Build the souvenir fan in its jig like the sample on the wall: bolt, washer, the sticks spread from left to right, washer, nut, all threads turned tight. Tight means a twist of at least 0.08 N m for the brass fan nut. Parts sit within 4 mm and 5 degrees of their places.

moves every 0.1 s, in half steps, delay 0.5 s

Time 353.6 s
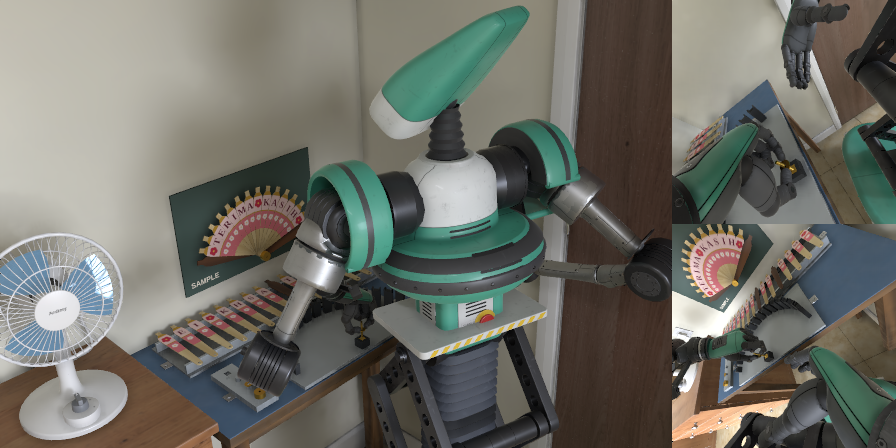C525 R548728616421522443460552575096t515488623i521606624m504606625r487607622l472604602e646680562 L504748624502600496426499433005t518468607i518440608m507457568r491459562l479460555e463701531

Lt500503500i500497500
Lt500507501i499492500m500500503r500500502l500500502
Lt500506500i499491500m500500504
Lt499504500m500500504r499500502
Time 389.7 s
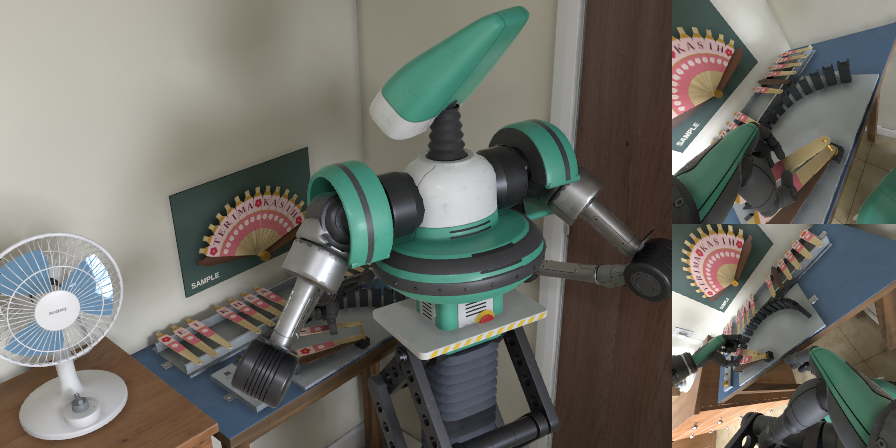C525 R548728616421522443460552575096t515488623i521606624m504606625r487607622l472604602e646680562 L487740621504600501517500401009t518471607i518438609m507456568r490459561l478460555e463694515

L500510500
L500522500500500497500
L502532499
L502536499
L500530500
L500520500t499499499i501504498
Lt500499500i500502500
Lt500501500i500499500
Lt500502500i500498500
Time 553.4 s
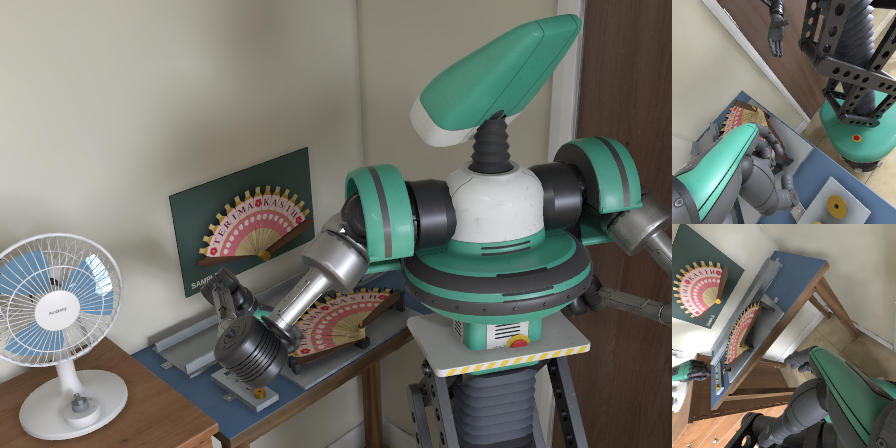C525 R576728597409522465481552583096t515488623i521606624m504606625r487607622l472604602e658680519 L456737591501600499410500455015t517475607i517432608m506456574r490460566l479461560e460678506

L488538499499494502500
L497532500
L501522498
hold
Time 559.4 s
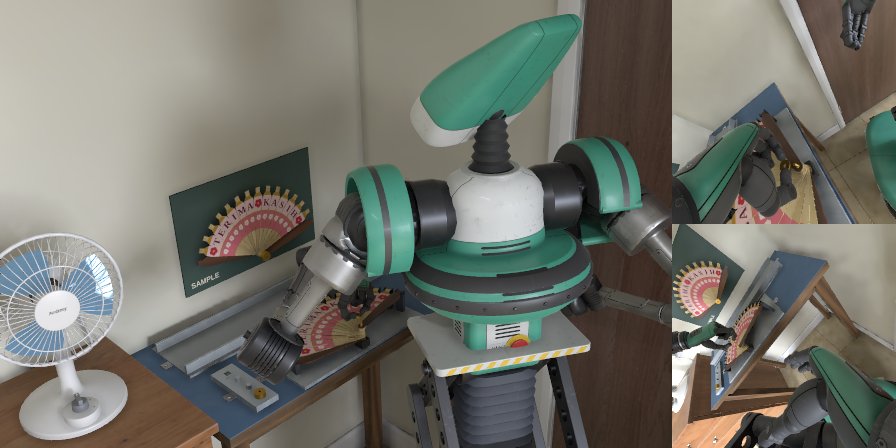C525 R576728597409522465481552583096t515488623i521606624m504606625r487607622l472604602e658680519 L503737627500600500427500432005t517469606i518440608m506456569r490460561l478460556e464694531

hold
hold
L500504497501500498500
L502506494
L505510491501500498500
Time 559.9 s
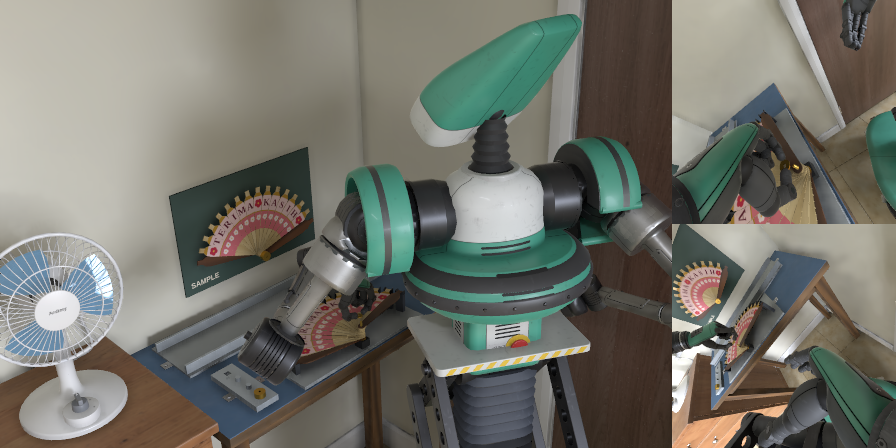C525 R576728597409522465481552583096t515488623i521606624m504606625r487607622l472604602e658680519 L504737627500600500426500433005t517469606i518440608m506456569r490460561l478460556e464694531

L505510491501500498500
L505512494
L502512497
L501512498
L500512500t500499500i500503499m500500499r500499499l501500499
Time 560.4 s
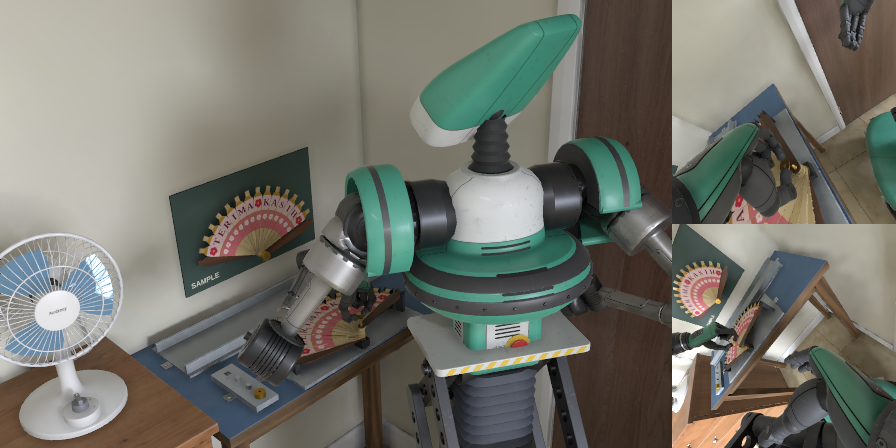C525 R576728597409522465481552583096t515488623i521606624m504606625r487607622l472604602e658680519 L504738626501600500426501433005t517469606i518440608m506456569r490460561l478460556e464694530

L500512500
L500510500
hold
hold
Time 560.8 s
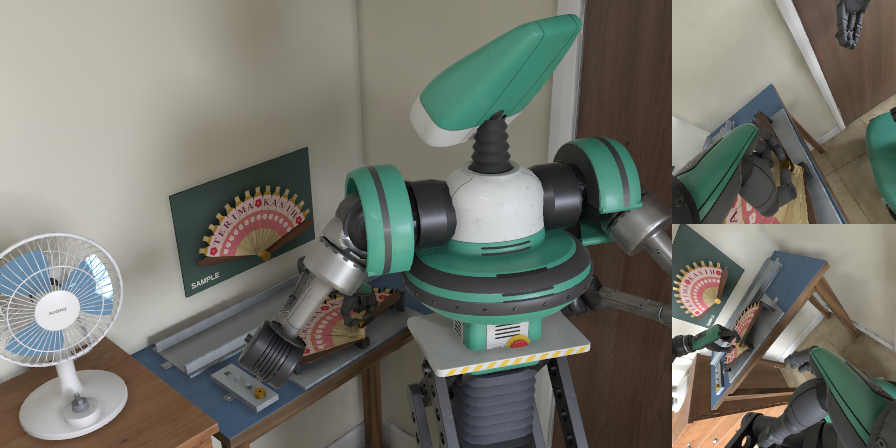C525 R576728597409522465481552583096t515488623i521606624m504606625r487607622l472604602e658680519 L505740625501600501426502433005t518469606i518440608m506456569r490460561l478460556e464694529

hold
hold
hold
Li500502499
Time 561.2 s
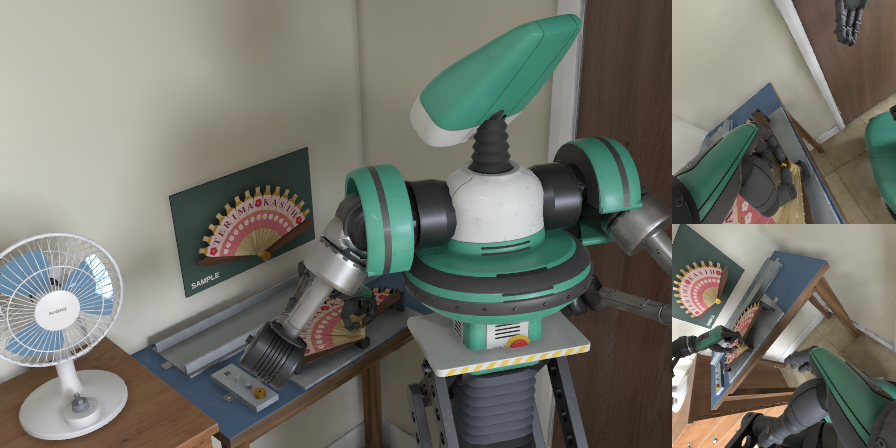C525 R576728597409522465481552583096t515488623i521606624m504606625r487607622l472604602e658680519 L505742625501600501426501433005t518469607i518441608m506457568r490459560l478460555e465695529

Lt501500500i500501500
Lt500501500i500499500
Lt500502500i500498500
Lt499504500i499495500m500500501r500500501
Lt499508501i499490500m500500503r500500502l500500502
Lt499506501m500500504r500501504
Lt500503499m500500504
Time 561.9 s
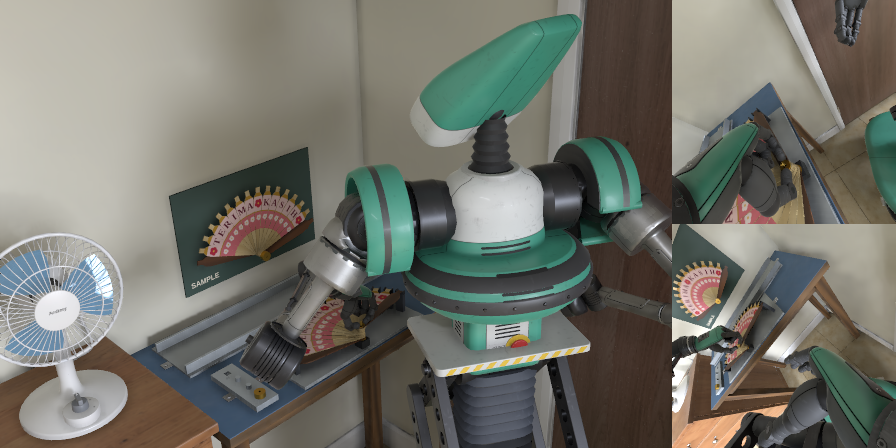C525 R576728597409522465481552583096t515488623i521606624m504606625r487607622l472604602e658680519 L505742625501600501426502433006t518469607i518440608m506457568r490459560l479460555e465695529

Lt500500499m500500503r500501503l500500502
Lr500500502
L500496500
L500488500m500500501
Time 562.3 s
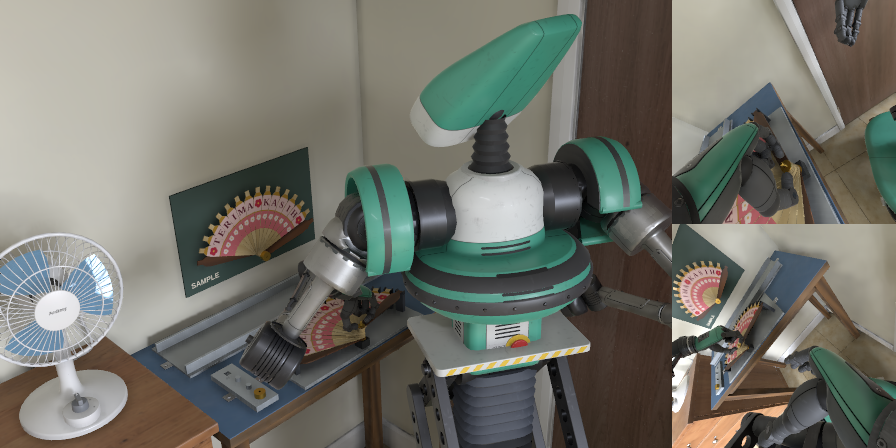C525 R576728597409522465481552583096t515488623i521606624m504606625r487607622l472604602e658680519 L505742625501600501426502433017t517476607i517431608m506457571r490459562l478460556e465694529

L500478500l500501501
L499468502
L499468502
L500472500l501500501
L500484500
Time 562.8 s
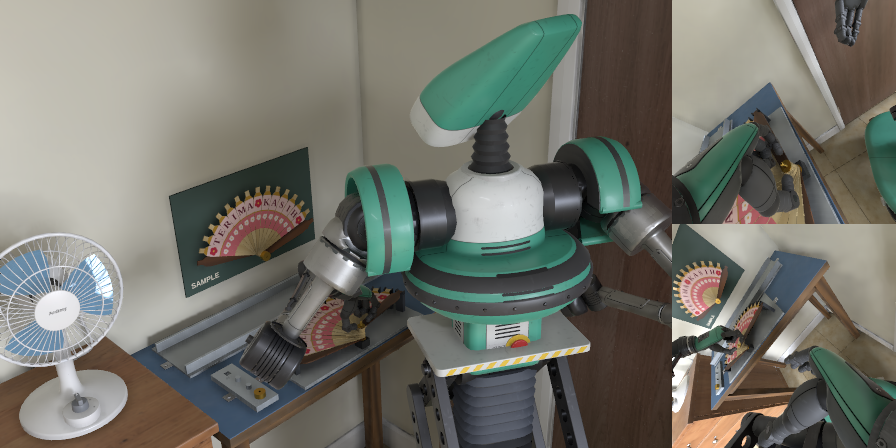C525 R576728597409522465481552583096t515488623i521606624m504606625r487607622l472604602e658680519 L505741625501600501426502433018t517476606i517430608m506457574r490460566l478460558e465694529

hold
L500500500
hold
hold
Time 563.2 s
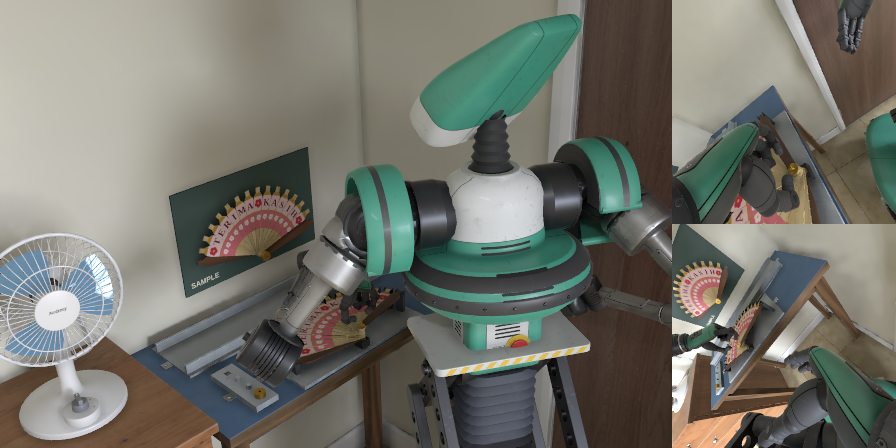C525 R576728597409522465481552583096t515488623i521606624m504606625r487607622l472604602e658680519 L505735625501600501426502433018t517476606i517430608m506457574r490460566l478461559e463693529

Lt500500501i500499502
Lt501505508i500492510m499499511
Lt502518516i501479516m498485534
Lt499529515i504472513m499463546
Lt500528507i505476504m501443535
Lt498518500i506488499m502454515
Lt498508499m501473502
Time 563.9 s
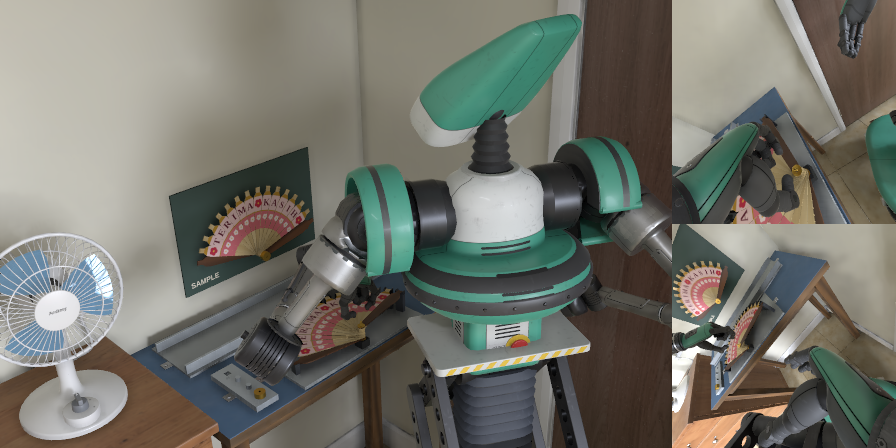C525 R576728597409522465481552583096t515488623i521606624m504606625r487607622l472604602e658680519 L505734625501600501426501433019t517477607i517429610m506457575r490460566l479461560e463693529

Li502498500
hold
hold
L490500493t500499501i500502501m500501500e504498488
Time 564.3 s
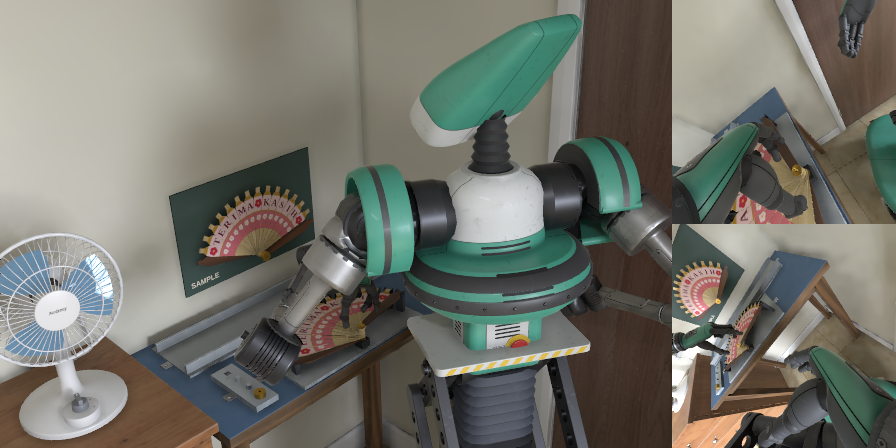C525 R576728597409522465481552583096t515488623i521606624m504606625r487607622l472604602e658680519 L505734625501600501426501433095t517510624i522396624m506403626r490460566l479461560e463693529

L481500483t499495502i500505502m500503500e500492477
L462500468m500505500
L444502455t500494501i500505501m500505500
L428502442500498500500t500495500i500503500m500505500
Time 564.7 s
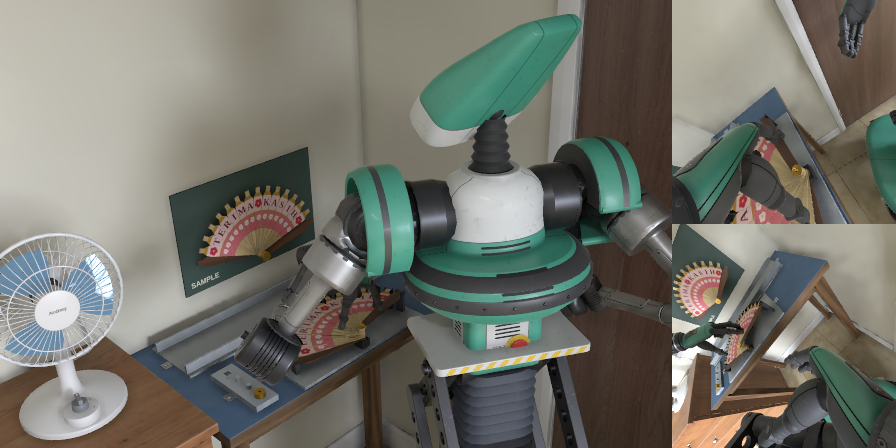C525 R576728597409522465481552583096t515488623i521606624m504606625r487607622l472604602e658680519 L505734625501600501426501433096t516512623i524394624m506394626r490460566l479461560e463693529

L420502433t500494500i500505500m500507500
L415504430499500502500i500509500m500510500e506462429
L415502430t500494500i500510500m500506500e519472436
L415502430t500490500i500509499m500505500
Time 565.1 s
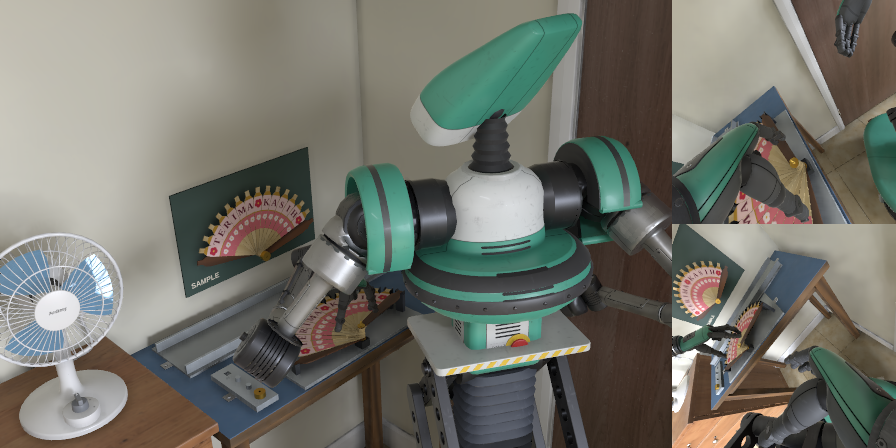C525 R576728597409522465481552583096t515488623i521606624m504606625r487607622l472604602e658680519 L497733619501600501426502433092t515507625i524400626m506398625r490460566l479461560e461689522

L415502430t500489500i500508499m500507500
L415504430t500489500i500504500m500512500
L415504430t500490500i500505500m500512500
L420506431498500503500t500492500i500505500m500507500
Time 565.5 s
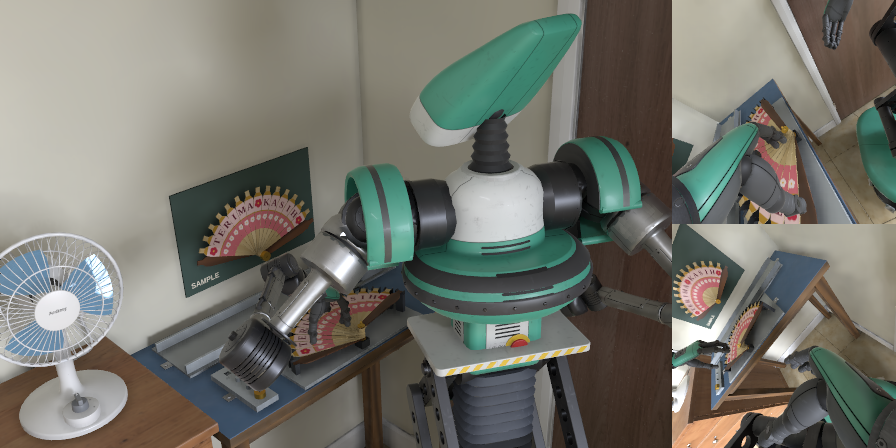C525 R576728597409522465481552583096t515488623i521606624m504606625r487607622l472604602e658680519 L482734607501600501426502432078t515501625i524408626m506407625r490460566l479461560e462681507

L426510436t500496500i500507500m500505500
L441520449t500497500m500505500
L457528464t500497500i500505500m500505500
L475536481t500496500i500505500
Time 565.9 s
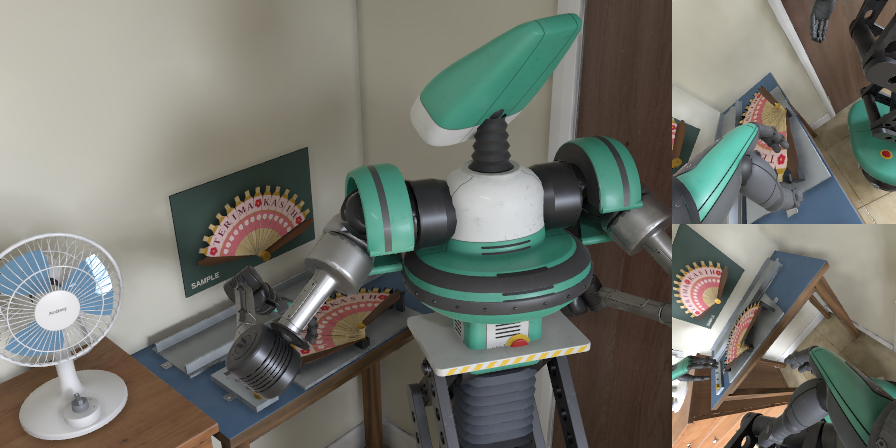C525 R576728597409522465481552583096t515488623i521606624m504606625r487607622l472604602e658680519 L465734593501600501426502433055t515488625i524417625m506418626r490460566l479461560e466677498

L489538491t500496499i500503499m500502499r500500499l500500499
L498530496t500498500i500502500m501501500r500500501
L501520498
Lr500500501
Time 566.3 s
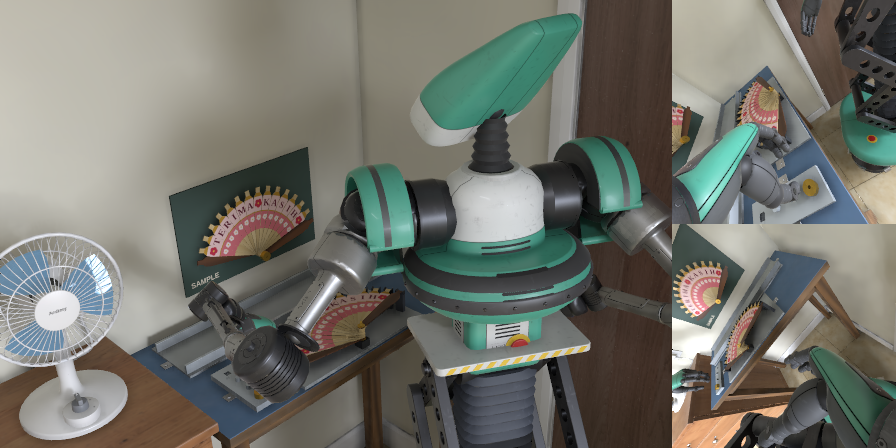C525 R576728597409522465481552583096t515488623i521606624m504606625r487607622l472604602e658680519 L450737582500600501426501433041t515482625i524424625m506426626r490460566l479461560e469676495

hold
Ll500500501
hold
hold
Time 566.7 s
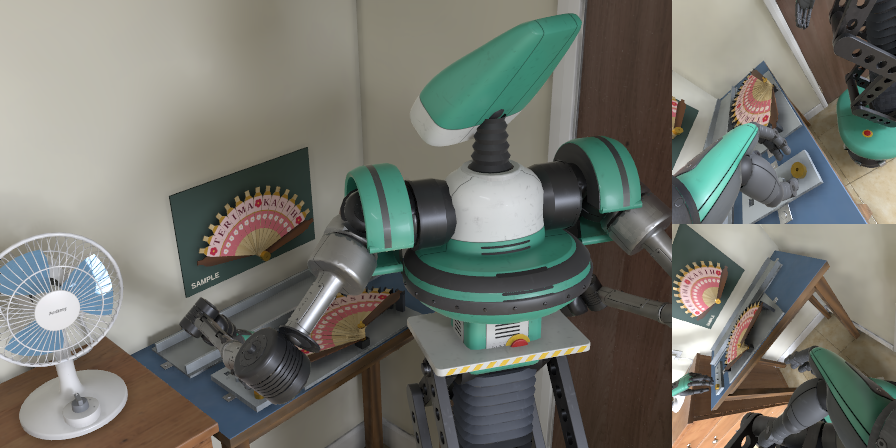C525 R576728597409522465481552583096t515488623i521606624m504606625r487607622l472604602e658680519 L448743580500600500426500433034t515478624i524428625m507428625r490460566l479461559e469677496

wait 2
L500506500
L502514501
L502522501
L502528501
L500524500
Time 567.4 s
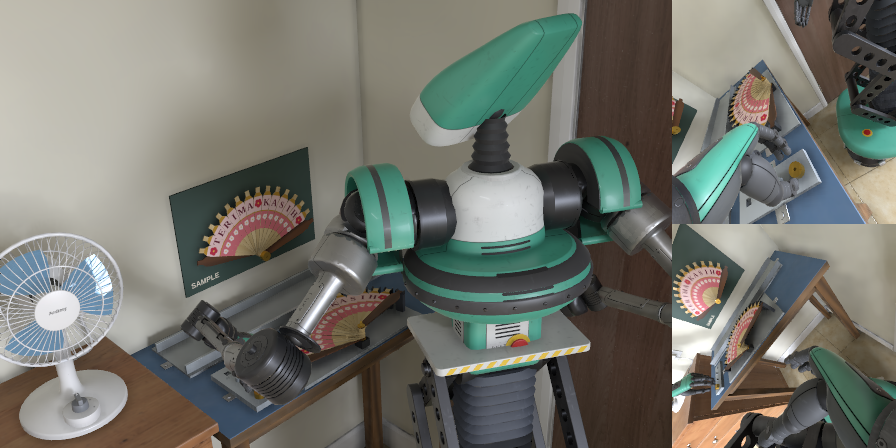C525 R576728597409522465481552583096t515488623i521606624m504606625r487607622l472604602e658680519 L448744580500600500426500433034t515478625i524429625m507428625r490460567l479461560e469677496

L500516500
hold
hold
Lt500496500i500503500m500503500
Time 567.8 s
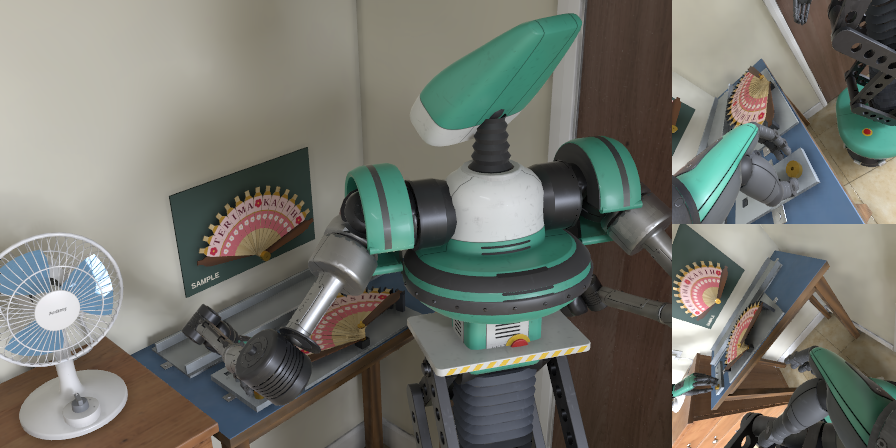C525 R576728597409522465481552583096t515488623i521606624m504606625r487607622l472604602e658680519 L448748580500600500426500433034t515478625i524429625m507428625r490460567l479461560e469679497

Lt500494500i500505500m500505500
Lt500494500i500505500m500505500
Lt500495500i500505500m500505500
Lt500495500i500505500m500505500
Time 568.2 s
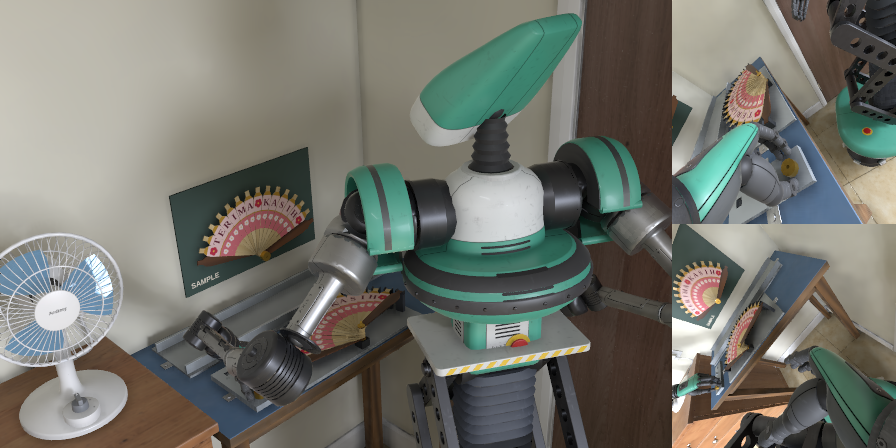C525 R576728597409522465481552583096t515488623i521606624m504606625r487607622l472604602e658680519 L448750580500600500426500433034t515478625i524429625m507428625r490460567l479461560e469679497

Lt500495500i500505500m500505500
Lt500500499i500500499m500506500
Lt500494498i499502499m499502499r500500499l500500499
Lt501490497i499504499m499502498r500500497l500500497
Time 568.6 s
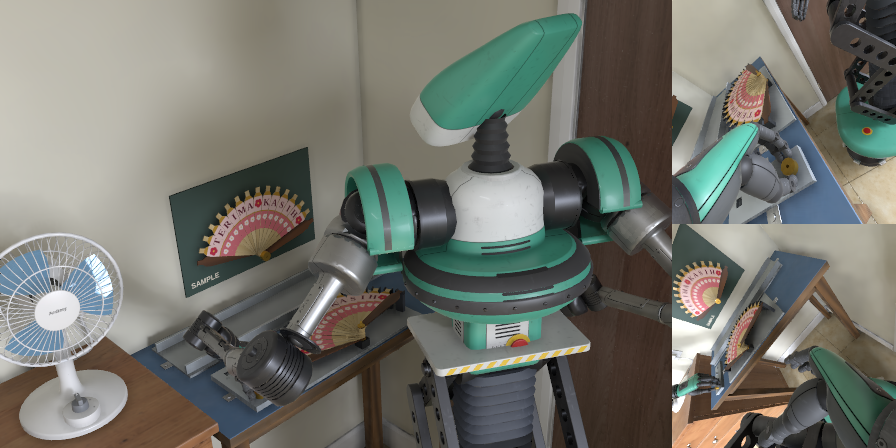C525 R576728597409522465481552583096t515488623i521606624m504606625r487607622l472604602e658680519 L448750580500600500426500433023t515472625i524434625m507434625r490460567l479461560e469679497

Lt500492498m500499499l501500497
Lt501494499m500501499r500500497
Lt501495499r500500497l501499498
hold
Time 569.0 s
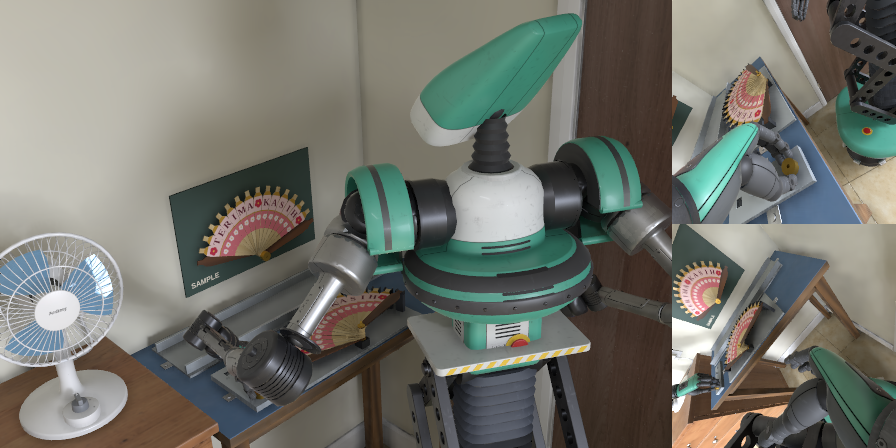C525 R576728597409522465481552583096t515488623i521606624m504606625r487607622l472604602e658680519 L448750580500600500426500433019t515471625i524436625m507439626r490460566l478461560e469679497

hold
L500494500m500501500r500499498l500500499
L500484500
L500468500
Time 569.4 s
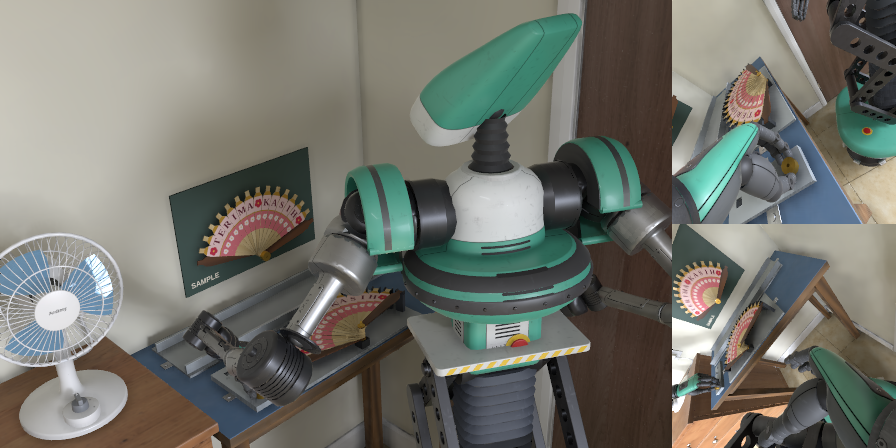C525 R576728597409522465481552583096t515488623i521606624m504606625r487607622l472604602e658680519 L448750580500600500426500433018t515470624i524436626m506438625r490460562l479460556e469679497

L500454503
L502442504500498500500
L507438508498494499500
L519448517498488499500t501494499r500499499l500500499e501488488
L532462530500482500500t501493498i499505498m500502499l500499499e505494491
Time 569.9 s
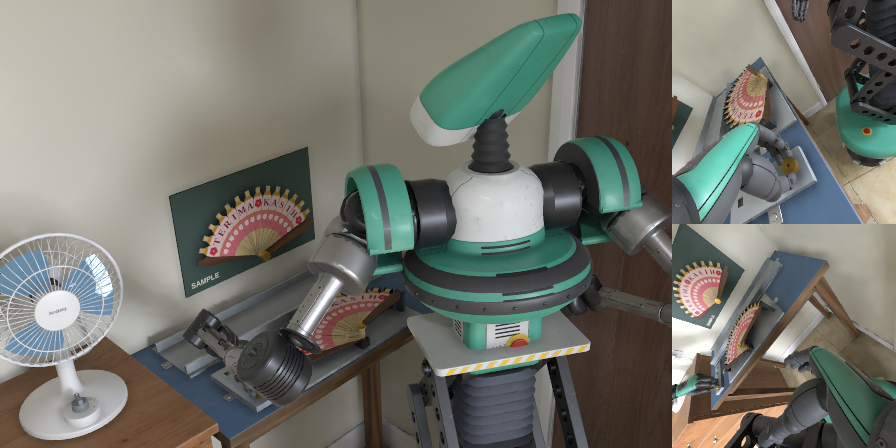C525 R576728597409522465481552583096t515488623i521606624m504606625r487607622l472604602e658680519 L448747580500600500426500433018t515470624i524436626m506438625r490459560l479460555e469678496

L547480544500474500500i499506498r500499498l500499498
L560490553500468500500
L569496561500464500500
L571498565500462500500
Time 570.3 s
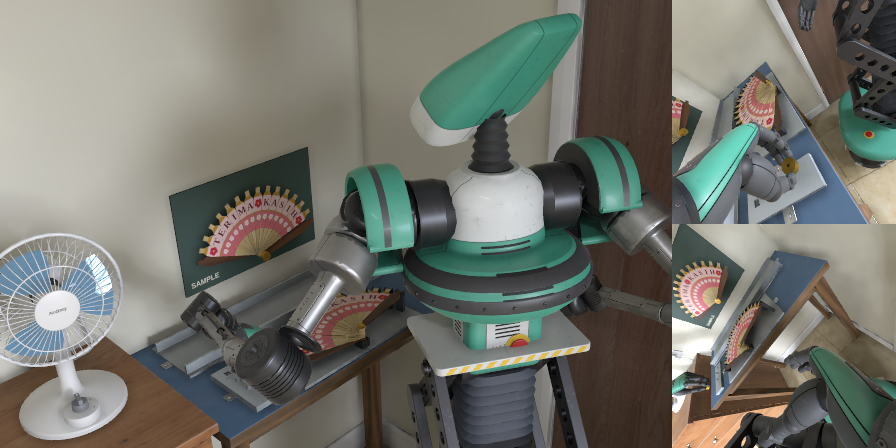C525 R576728597409522465481552583096t515488623i521606624m504606625r487607622l472604602e658680519 L449735581500600500428500430018t515470624i524436626m506438625r490459560l479460555e469676494

L571500565500462500500
L570500564502462501500
L571500562502462501500
L572500563501460498500
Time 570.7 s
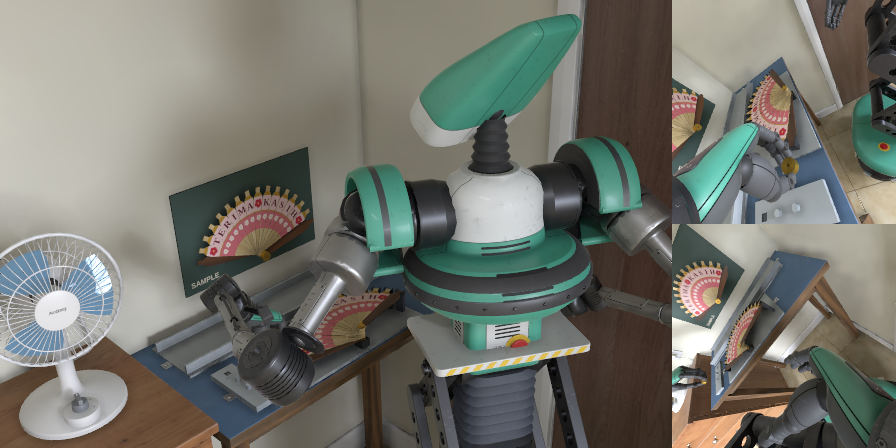C525 R576728597409522465481552583096t515488623i521606624m504606625r487607622l472604602e658680519 L462731591500600499446499416018t515470624i524436625m506438625r490458558l478459553e471677494

L572500563501460498500e539566550
L571500562500462500500e552572557
L569498561500462500500
L565498557502462501500
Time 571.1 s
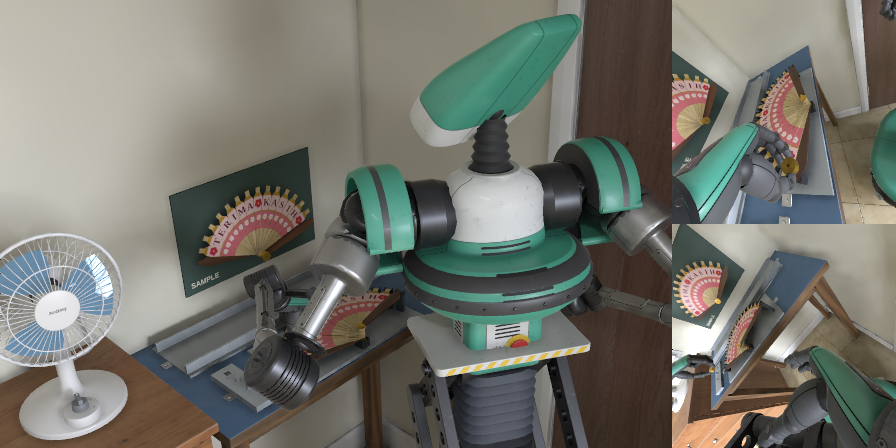C525 R576728597409522465481552583096t515488623i521606624m504606625r487607622l472604602e658680519 L475731603500600500467499406018t515470624i524436625m506438625r490458558l478459553e473684498

L553500546500462503500
L538502532499462502500
L522502517500462500500
L511504506502462501500
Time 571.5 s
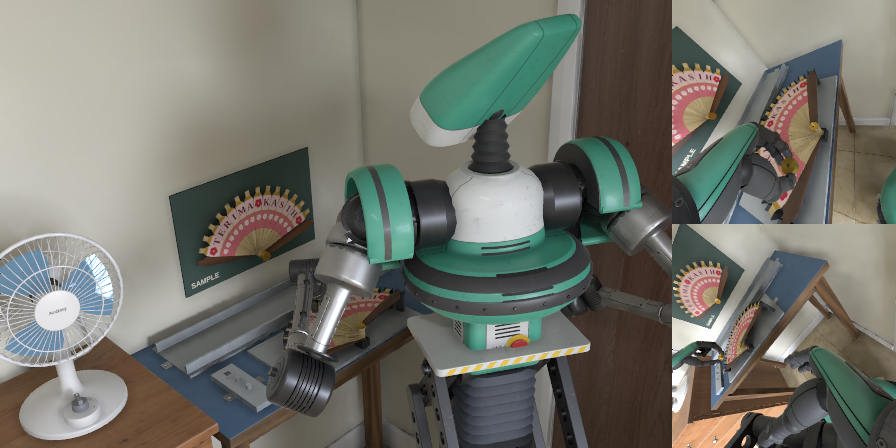C525 R576728597409522465481552583096t515488623i521606624m504606625r487607622l472604602e658680519 L492731617501600499498499400018t515470624i524436625m506438625r490458558l478459553e483698509

L505504496499462502500e531506506
L502504494499464502500e507504508
L501504496499466502500e493502510
L500506497500470500500e490504510
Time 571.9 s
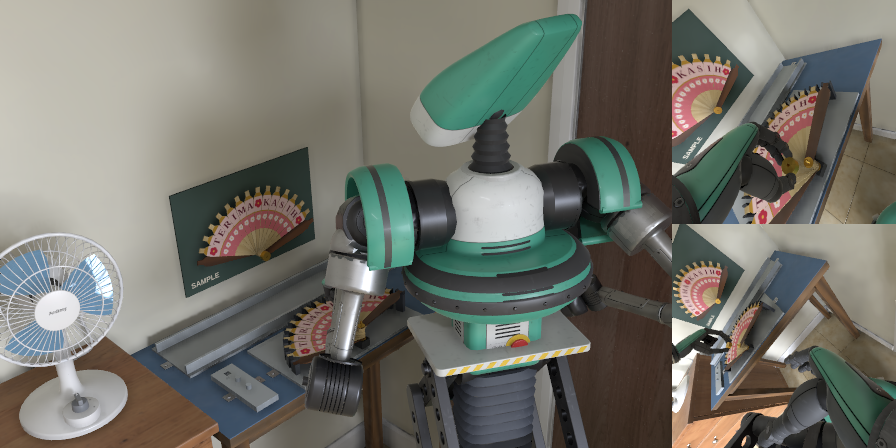C525 R576728597409522465481552583096t515488623i521606624m504606625r487607622l472604602e658680519 L500731624501600500526500403018t515470624i524436625m506438625r490458558l478459553e496706518

L500502497500480500500
L500502497500488500500
L500500500500494500500
hold
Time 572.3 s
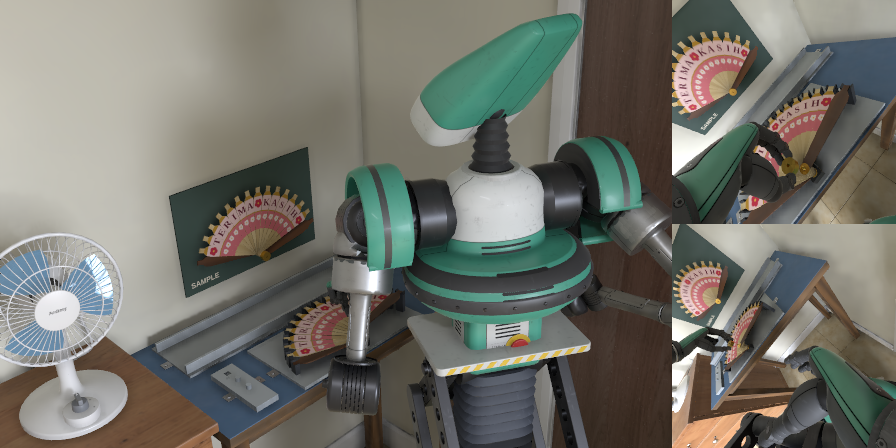C525 R576728597409522465481552583096t515488623i521606624m504606625r487607622l472604602e658680519 L501732623500600500550500413018t515470624i524436625m506438625r490458558l478459553e500707520

hold
hold
hold
hold
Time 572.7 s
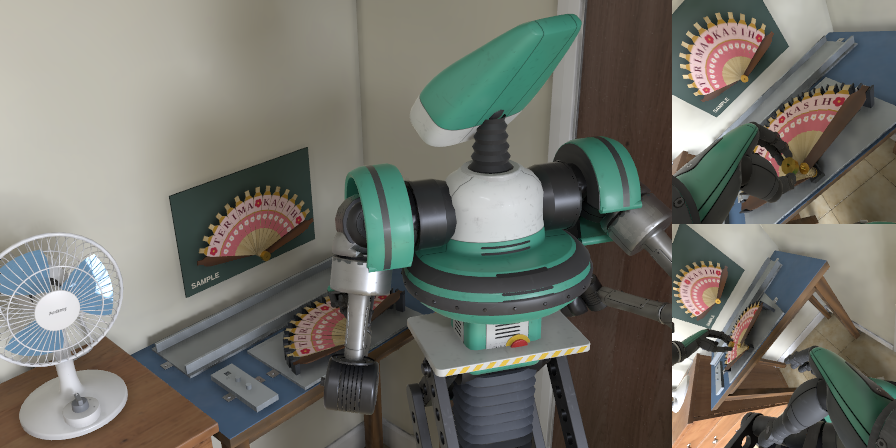C525 R576728597409522465481552583096t515488623i521606624m504606625r487607622l472604602e658680519 L501732623500600500559500419018t515470624i524436625m506438625r490458558l478459553e500707521

hold
L506502499
L512504501502500501500
L516506502504500501500
L515508504504500501500
L512512501
L504512501502500501500
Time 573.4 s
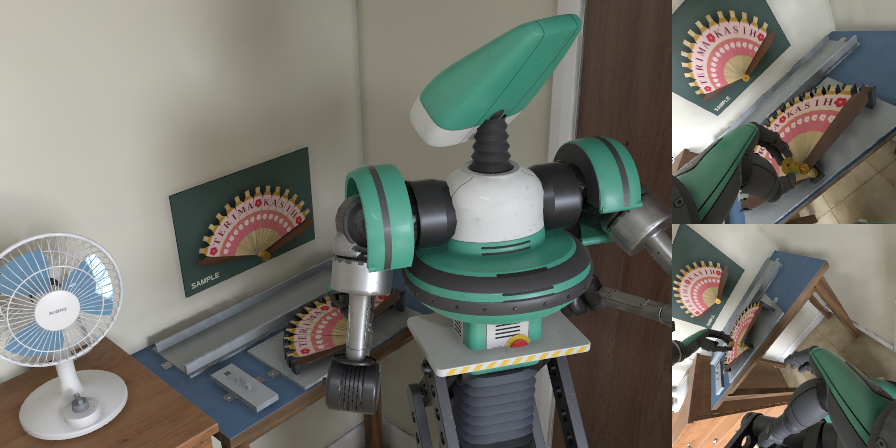C525 R576728597409522465481552583096t515488623i521606624m504606625r487607622l472604602e658680519 L501732623500600500559500419018t515470624i524436625m506438625r490458558l478459553e500708521

L500510500
L500510500t500496499i500501500m500502500
hold
hold
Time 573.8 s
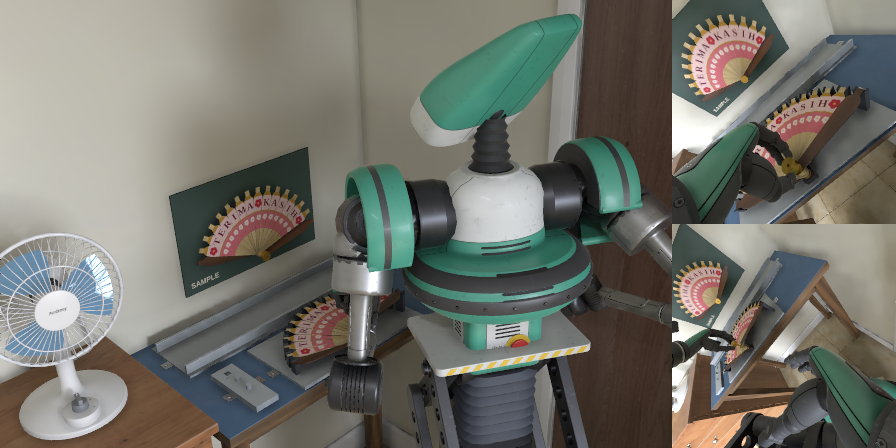C525 R576728597409522465481552583096t515488623i521606624m504606625r487607622l472604602e658680519 L504734623500600503559502419015t515468624i523437625m506439625r490458558l478459552e501707520

Lt501495499i500503499
L498510499
hold
hold
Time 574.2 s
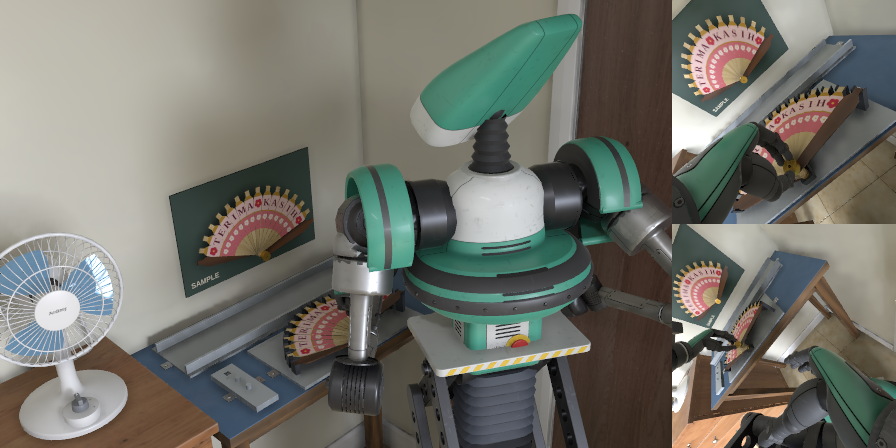C525 R576728596409522465481552583096t515488623i521606624m504606625r487607622l472604602e658680519 L504735623499600504559503419013t515467623i523438625m506439625r490458558l478459552e501707520

L498512499498540499500m500502499
L497512500498580499500t502495499r500501501l500501501e385466475
L496512499498602499500r500501502l500501502
L496512499500604497500
L497512500500602497500t501494499i499505499m500501499r500500502
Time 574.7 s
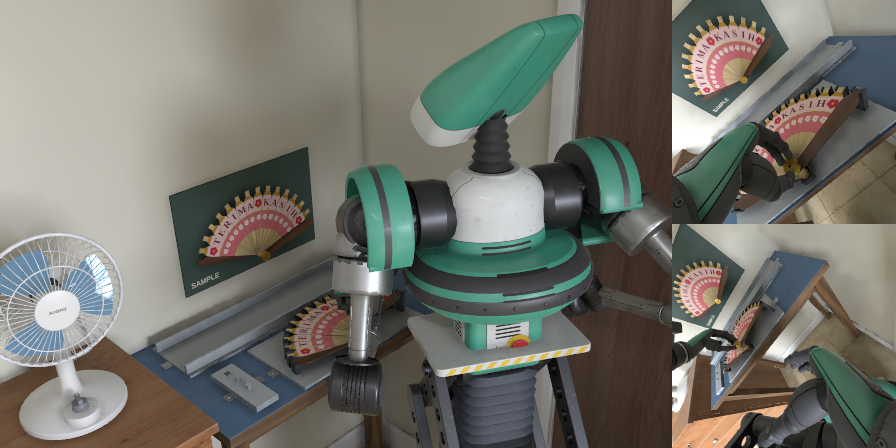C525 R576728596409522465481552583096t515488623i521606624m504606625r487607622l472604602e658680519 L504734623499600504559503419015t515468623i524437625m506439625r490458558l478459552e501707520

L499512502500598497500
L497510500500596497500
L497502500501594498500t502491498i499507498e424440560
L497500500501592498500t502490497m500502500r500500499
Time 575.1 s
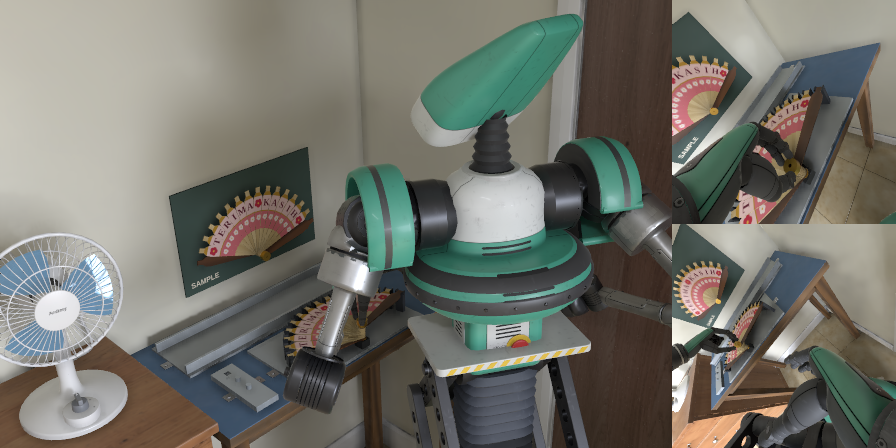C525 R576728596409522465481552583096t515488623i521606624m504606625r487607622l472604602e658680519 L504735623502600503490503400016t515468624i524436625m506439625r490459560l478460554e476698518

L500502500500592497500t502489497i498508498
L502502501500596497500t502488497i498509498r499499498l500499499e501512574
L502502501500600497500t502487496i498510497m500503498
L503502500500602497500
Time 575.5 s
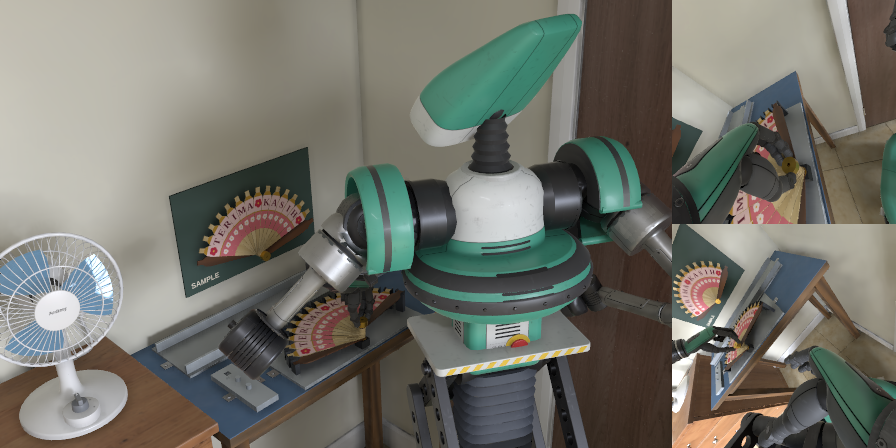C525 R576728597409522465481552583096t515488623i521606624m504606625r487607622l472604602e658680519 L504736624502600501430502428017t515469624i524435625m506439624r490459561l478460554e454683529

L503502500500604497500t502485496i498511497m500504499r500500498l501500498
L503500500500604497500t502484495i498512497m500505499
L502500501500604500500
L504500501500602500500e522486593
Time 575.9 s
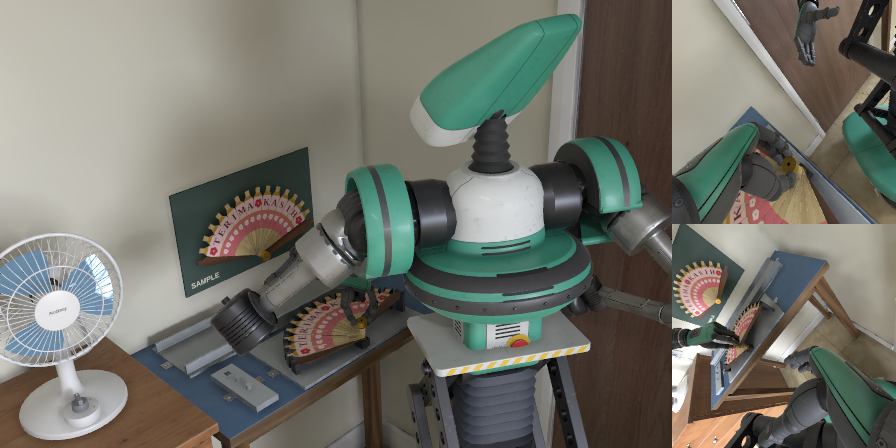C525 R576728597409522465481552583096t515488623i521606624m504606625r487607622l472604602e658680519 L504736624502600499402502479016t516468624i524435626m506439624r490458559l478459554e453684544

L503500500500596500500i499513496r500499499l500499499e506462588
L500500500500562500500e497460560
L497502500500526500500t501488496i499509497m500503498
L498502499498506499500t500496499i499503499m500501499l500501500
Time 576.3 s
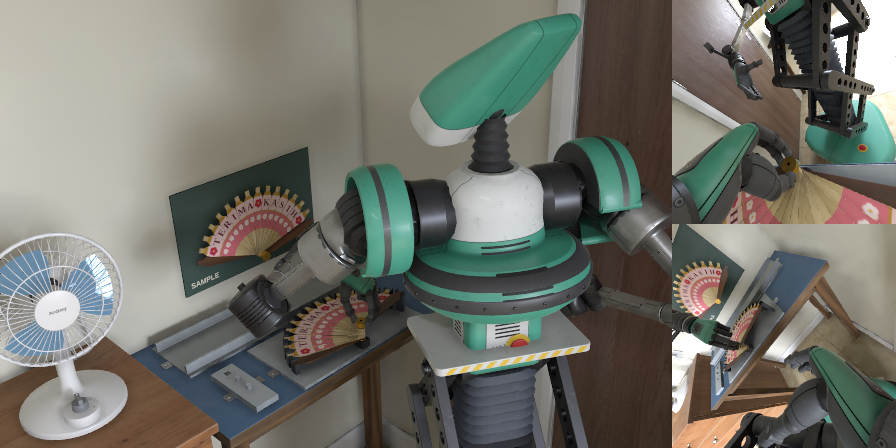C525 R576728597409522465481552583096t515488623i521606624m504606625r487607622l472604602e658680519 L504736624502600497414503551016t516468624i523435626m506439625r490458557l479459552e459686563

Lt500501500i499499500m500499500r500501501l500501501
L501500498500498500500t500501500i499498500m500499500
Lt500501500i499498500m500498500
L500502500500498500500t500502500i500498500m500497500
